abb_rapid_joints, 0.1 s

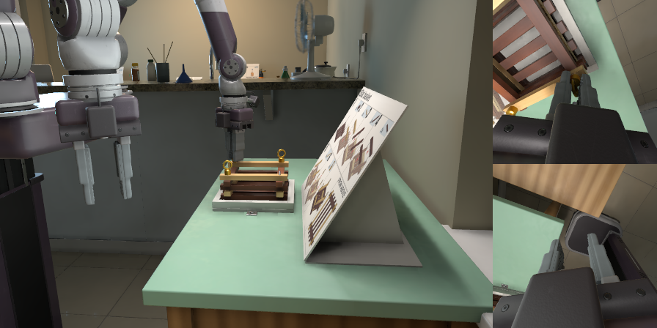R joints 29 3 37 116 0 23 28, 307 -327 173, 1 -1 -100, -84 -54 -1, 36. L joints 3 20 40 101 0 18 -133, 387 207 97, 0 0 -100, -77 64 0, 14. Torso joints 786. Base. Camera 565 -816 338, -14 96 -25, 99 14 -2
T_ROB_R: MoveAbsJ [29.4,2.6,36.8,116.2,0.1,23.5,27.9], vmax, fine, tool0;
T_ROB_R: g_MoveTo 35.7;
T_ROB_L: MoveAbsJ [3.2,20.1,40.3,101.4,-0.1,18.3,-132.9], vmax, fine, tool0;
T_ROB_L: g_MoveTo 14.1;
Set_torso [786.5];
Set_base [0.0,0.0,0.0];

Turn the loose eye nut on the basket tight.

T_ROB_R: MoveAbsJ [29.4,2.7,36.8,116.1,0.0,23.5,27.9], vmax, fine, tool0;
T_ROB_L: MoveAbsJ [3.1,20.2,40.2,101.3,-0.1,18.4,-128.5], vmax, fine, tool0;
T_ROB_L: g_MoveTo 0.0;
Set_base [-0.1,0.0,0.0];
